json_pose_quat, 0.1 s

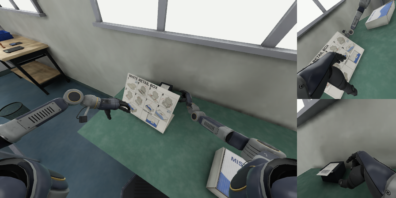R 673 -240 868, 65 62 -45, 76 -50 41, 41, tips 15 10 125, 15 87 126, 6 44 74, -10 40 66, -22 39 60. L 431 171 961, 7 -20 -98, -29 93 -21, 96, tips 15 12 123, 21 -106 124, 4 -107 125, -13 -107 122, -28 -104 102. Base. Head 0 48. Camera 113 0 1452, 67 0 -75, 0 -100 0
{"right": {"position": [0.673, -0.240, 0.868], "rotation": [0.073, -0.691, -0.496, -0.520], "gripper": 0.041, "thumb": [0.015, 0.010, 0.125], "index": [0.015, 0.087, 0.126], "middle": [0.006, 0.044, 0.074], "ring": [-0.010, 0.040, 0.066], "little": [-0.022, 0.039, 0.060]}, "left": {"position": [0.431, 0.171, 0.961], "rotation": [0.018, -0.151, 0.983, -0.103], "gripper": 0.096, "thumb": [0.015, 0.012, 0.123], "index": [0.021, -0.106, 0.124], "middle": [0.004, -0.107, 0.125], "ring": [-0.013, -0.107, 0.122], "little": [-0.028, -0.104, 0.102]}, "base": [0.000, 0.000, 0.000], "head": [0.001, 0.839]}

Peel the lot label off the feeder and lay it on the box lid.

{"right": {"position": [0.685, -0.222, 0.855], "rotation": [0.072, -0.692, -0.495, -0.520], "gripper": 0.026, "thumb": [0.015, 0.021, 0.125], "index": [0.014, 0.076, 0.126], "middle": [0.006, 0.043, 0.074], "ring": [-0.010, 0.040, 0.067], "little": [-0.021, 0.039, 0.060]}, "left": {"position": [0.430, 0.171, 0.961], "thumb": [0.014, 0.012, 0.123], "index": [0.022, -0.106, 0.124], "middle": [0.004, -0.105, 0.126], "little": [-0.028, -0.105, 0.102]}}
